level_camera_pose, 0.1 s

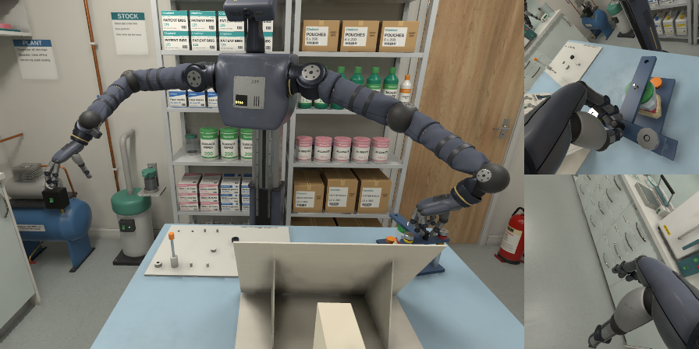R -676 430 1024, 0 100 0, -70 0 -71, 96, tips 15 -12 123, 21 106 124, 4 106 125, -13 107 122, -28 104 102. L 476 471 769, 3 100 4, 86 0 -51, 9, tips 14 -33 125, 25 -55 126, 6 -58 125, -10 -43 56, -22 -42 51. Base. Camera 615, 0 37 93, 100 -1 0
R331607506500600500430500429096t500500500i500500500m500500500r500500500l500500500 L619618442503600504586500449009t500500500i500500500m500500500r500500500l500500500 B500500500

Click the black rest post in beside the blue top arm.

R331608506 L616615442503600504586500450022t500507500i500488500m500492500r500501502l500501501
